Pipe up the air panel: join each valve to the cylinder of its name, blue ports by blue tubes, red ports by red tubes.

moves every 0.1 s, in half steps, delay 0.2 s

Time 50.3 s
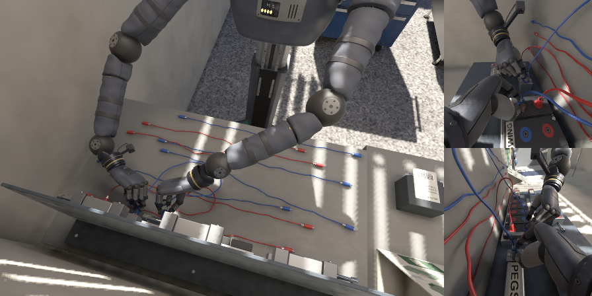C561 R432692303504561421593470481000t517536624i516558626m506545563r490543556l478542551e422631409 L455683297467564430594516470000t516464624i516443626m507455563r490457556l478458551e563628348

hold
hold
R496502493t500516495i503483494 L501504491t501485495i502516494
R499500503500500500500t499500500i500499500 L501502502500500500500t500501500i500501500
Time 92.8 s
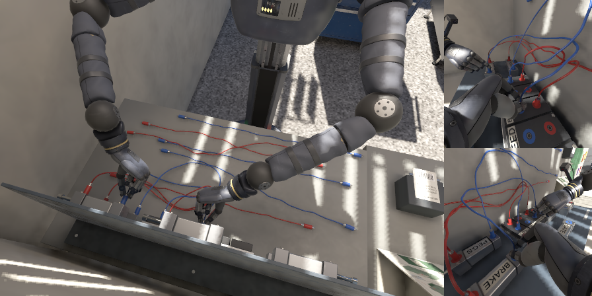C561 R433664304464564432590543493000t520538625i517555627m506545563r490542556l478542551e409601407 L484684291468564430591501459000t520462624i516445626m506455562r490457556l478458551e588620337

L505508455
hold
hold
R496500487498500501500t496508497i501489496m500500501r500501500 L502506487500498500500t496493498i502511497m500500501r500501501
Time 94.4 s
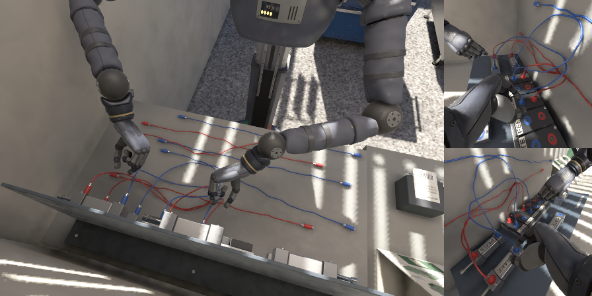C561 R430656321449561440586538465011t515529625i515565626m506544573r490540566l479539559e403596426 L499678303486565425599501483011t515471624i515435625m507456573r490459565l479460558e606642354

R477502514491536497500 L551512495500466500500
R477502514490534495500 L551512496500466500500
R474502512490534495500 L551514495499466498500
R474502512488536495500 L548514493497468499500
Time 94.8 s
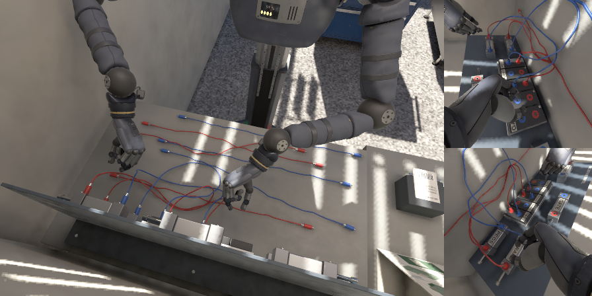C561 R425656323437559449576533444010t515529625i515565626m506543574r490540566l479539560e403598428 L510680301503565424600502505011t515471624i515435625m507456574r490460566l478461559e608648361

R474504512488536495500e501504502 L550512493497468499500
R474504512490536495500 L550514493500466500500
R474502512490536495500 L550514493500466500500
R475502514490534495500 L550514493499468498500
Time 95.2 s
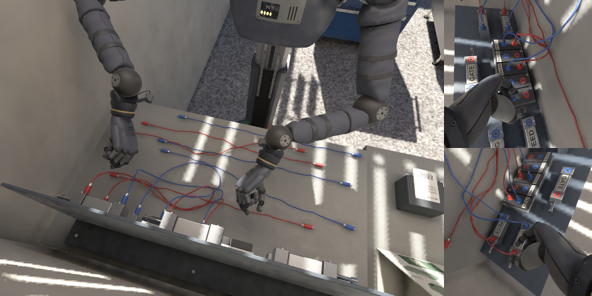C561 R419657327428558462560525424010t515529625i515565626m506543574r490540566l479539560e403600430 L522683300522565427596501529011t515471624i515435625m507456574r490460566l478461559e609653369

R474502512490534495500 L550514493499468498500
R474504512491536497500 L550514493500466500500
R474504512491536497500 L552514492500466500500
R474506512490534495500 L550512493500468500500e495504510
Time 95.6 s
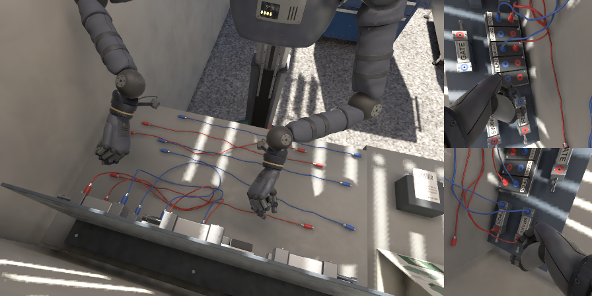C561 R413657330422559478538516409010t515529625i515565626m506543574r490540566l479539560e403601430 L533687298539565434586501552011t515471624i515435625m507456574r490460566l478461559e608657375

R472512511490534495500 L550514493501468497500
R472528511491536497500 L551514490499468498500
R474550512492534496500 L551514490500468500500
R478578509492528496500 L551512490500466500500
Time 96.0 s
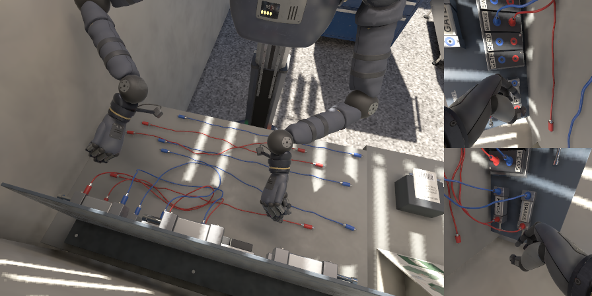C561 R406661334421561496510507401010t515529625i515565626m506543574r490540566l479539560e405606427 L547690297556565448568501573011t515471624i515435625m507456574r490460566l478461559e606659379

R482598508492524496500 L551514490499466498500
R484606509495520497500 L550514491499468498500
R485602507496516499500e524546478 L548514491500470500500
R491592505496512499500 L542522493500474500500
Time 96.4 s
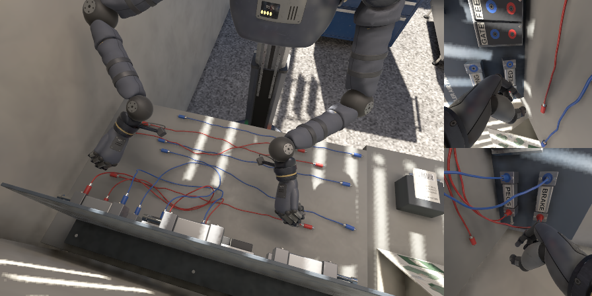C561 R402678336423563507493503400010t515529625i515565626m506543574r490540566l479539560e408613424 L557693295566564461551501586011t515471624i515435625m507456574r490460566l478461559e604659380

R494580502497508499500 L534532494502480499500
R497566503497506499500 L520538496500488500500
R499550503 L508536498
R501528502500500500500 L503524501500498500500
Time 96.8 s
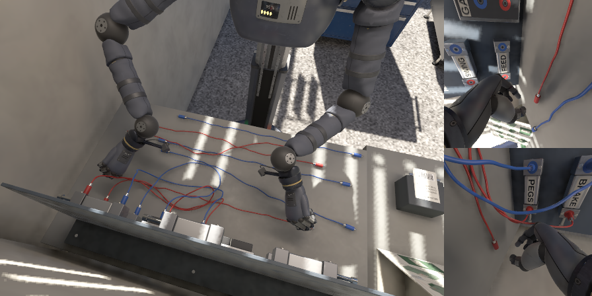C561 R400697337424564513484500401010t515529625i515565626m506543574r490540566l479539560e413623420 L565698294572565474535500594011t515471624i515435625m507456574r490460566l478461559e602660380

hold
hold
hold
hold
R499518498500496500500 L499518498499504498500
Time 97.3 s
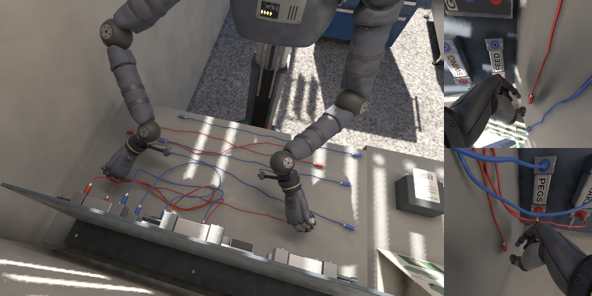C561 R400702337424564513484500401010t515529625i515565626m506543574r490540566l479539560e416626419 L566702294572565475533500594011t515471624i515435625m507456574r490460566l478461559e601660381

R501536496500494500500 L499534496
R501540497 L499536498
R500530500 L499528498500502500500
R501516502 L500516500
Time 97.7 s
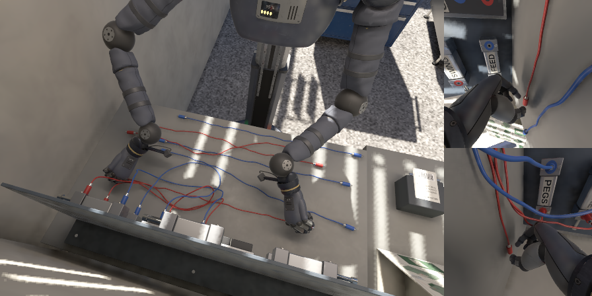C561 R400708337424564511486500401010t515529625i515565626m506543574r490540566l479539560e418629418 L566708294572564473535500594011t515471624i515435625m507456574r490460566l478461559e600660381

hold
R500502500
hold
hold
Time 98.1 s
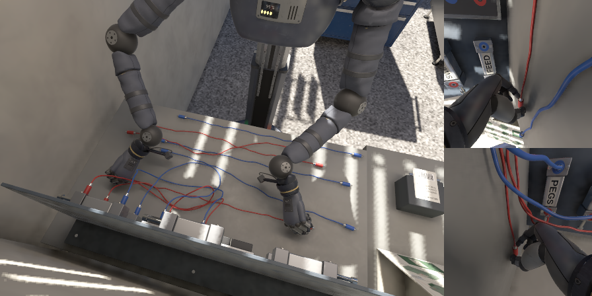C561 R400710337424564511486500401010t514529624i515564625m506543574r490540566l479539560e418630418 L566710294572564473535500594011t514471624i515435625m507456574r490460566l478461559e600660381

Rt501505500i501496500 Lt501497500i500504500
Ri501495500 Lt501496500
Rt501506500i501494500 Li501505500
Rt501505500i501493500 Lt501496500i501506500
Rt500505500i501493500 Lt500496500i501506500
Rt500504499i501494498 Li501507499
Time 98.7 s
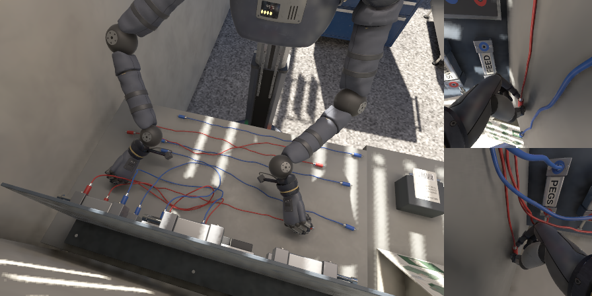C561 R400709337424564510486500401004t515534625i515561626m506543574r490540566l479539560e418630417 L566709294572564473535500594006t515468624i515437626m507456574r490460566l478461559e600660381

Rt501512497i502486496m500500498r500500499l500500498 Lt500501500i501507499
Rt502519494i504480493m500500497r500500497 L501502502502500499500t501495498i502509497m500500499
Rt502521493i504478492m500500497l501500497 Lt502488496i503515495m500500497r500500497l501499498
Rm500500497r500500497 Lt502481494i503518493
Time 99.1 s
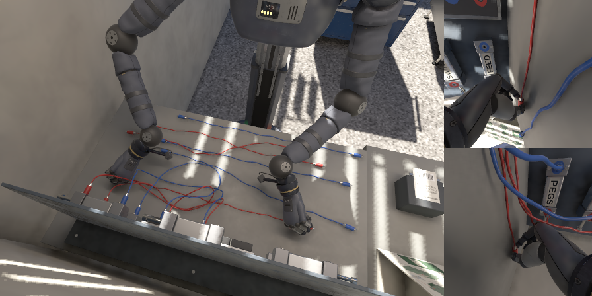C561 R400709336424564510486500401001t515535625i515559627m506543573r490540565l478539559e418630417 L566709294572564472535500593004t515467624i515441626m507456574r490460566l478461559e600660381

Rm500500497r500500497l501501498 L500504500t502482494m500500497r500500497l501499497
Rm500500497l501501498 Lm500500497r500500497
Ri502478491m500500497r500500497l500500498 Lm500500497l500500498
Rm500500497l500500498 Lm500500497r500500497l500500498
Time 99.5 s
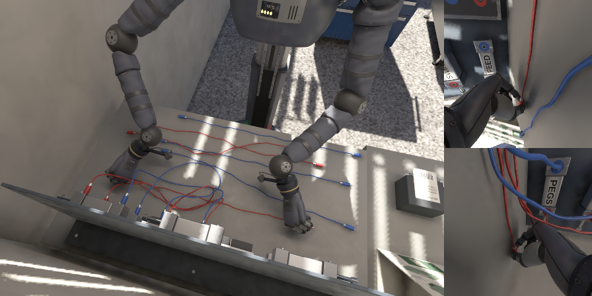C561 R400709336424564510486499401000t514536625i517559627m506543569r490540561l479540556e418630417 L566709294572564473536500593001t515465624i516442626m507456571r490460563l479460557e600660381

Rm500500497r500501497l500500498
R501500502 L500500500m500500497r500499497l500499498
R502484508m500501497r500501498l500501498 L502484506
R505466515t503517494i503481493r500501498e478474515 L505466515m500500497r500499498l500499498
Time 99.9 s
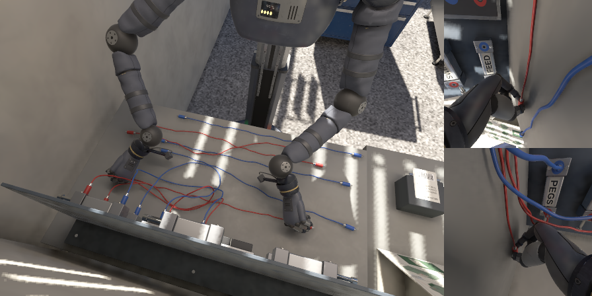C561 R400709337424564510486500401000t513536625i516559627m507544565r490541558l479540553e418630418 L566709294572564473535500594001t515465624i516442626m507456567r490460560l479460554e600660381

R510454539t502512496i502486495e470464530 L509456541t502488496i502512496m500500497r500499498l500499498e533504519
R518454565t502510497i502488496r499501499l500501499e468462546 L515456567t501493498i501508498
R524460583t502512497i502487496r499502500 L520460584t501492497i501509497m500499499r500499499
R526466590t503514496i503486496 L521466592t501490497i502511496r500498499
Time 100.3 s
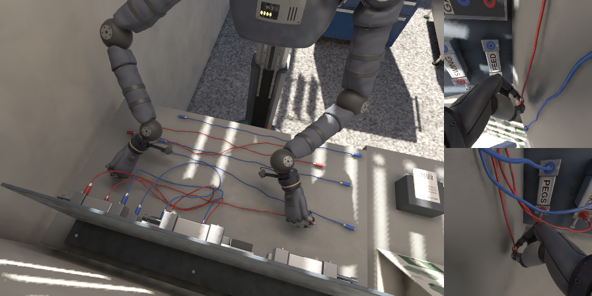C561 R402702343424564510486500401002t513535625i516558626m507545563r490542556l478541551e413624424 L567703300572564473536500593002t515465624i516442626m507456564r490459557l478458552e606661385

R526478595t503516495i503484495r500501500 L521478594t501488496i502513495
R526486595t503518494i503482493 L522488596t501486495i502514495
R526492595t503519493i502480492 L522492598t502484495i503515495
R526492597t503521492i503479491 L522492598t502482494i503516494e541494556
